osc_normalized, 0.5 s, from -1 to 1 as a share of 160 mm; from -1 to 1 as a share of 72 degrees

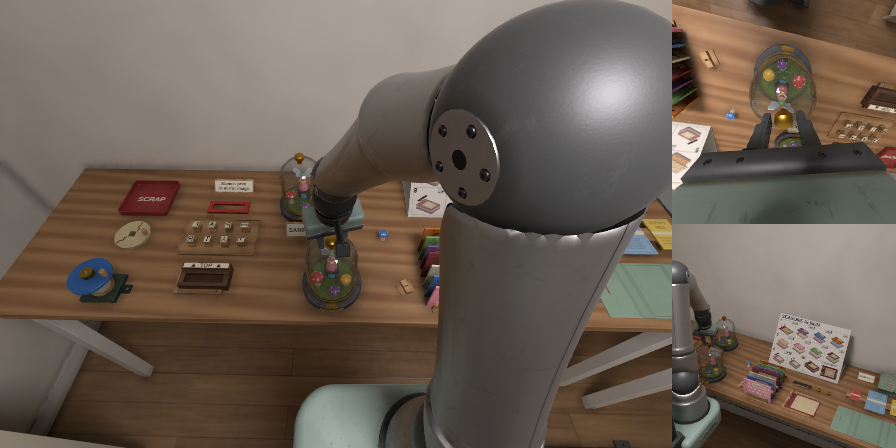R 409 161 203, 17 5 -98, -26 97 0, 35. Base. Head 0 52. Camera 8 150 767, 62 0 -78, 0 -100 0

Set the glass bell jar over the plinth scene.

[-0.050, -0.015, 0.371, 0.000, 0.000, 0.000, -0.28, 0.000, 0.000, 0.000, 0.000, 0.000]
